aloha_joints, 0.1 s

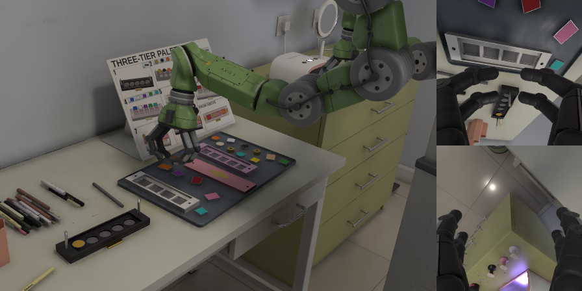R joints 10 -32 82 62 121 147 58, 436 -259 183, 0 0 -100, 60 80 0, 126, tips 18 -74 147, 18 74 147, -18 74 147, -18 -74 147. L joints 20 -20 64 57 28 -125 44, 422 394 98, -10 24 -96, -92 -39 0, 26, tips 18 21 131, 18 -21 131, -18 -21 131, -18 21 131. Torso joints 740. Base. Camera -502 1012 695, 69 -57 -44, -61 -79 6
[0.352, -0.355, 1.116, 0.989, 0.496, -2.188, 0.773, 0.20, 0.018, 0.021, 0.131, 0.018, -0.021, 0.131, -0.018, -0.021, 0.131, -0.018, 0.021, 0.131, 0.174, -0.554, 1.429, 1.084, 2.108, 2.566, 1.006, 1.00, 0.018, -0.074, 0.147, 0.018, 0.074, 0.147, -0.018, 0.074, 0.147, -0.018, -0.074, 0.147, 0.740, 0.000, 0.000, 0.000]

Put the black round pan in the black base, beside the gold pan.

[0.211, -0.356, 1.165, 0.915, 0.541, -2.237, 0.999, 0.20, 0.018, 0.021, 0.130, 0.018, -0.021, 0.132, -0.018, -0.021, 0.130, -0.018, 0.021, 0.130, 0.175, -0.553, 1.429, 1.084, 2.109, 2.566, 1.006, 1.00, 0.018, -0.074, 0.147, 0.018, 0.074, 0.147, -0.018, 0.074, 0.147, -0.018, -0.074, 0.147, 0.740, 0.000, 0.000, 0.000]
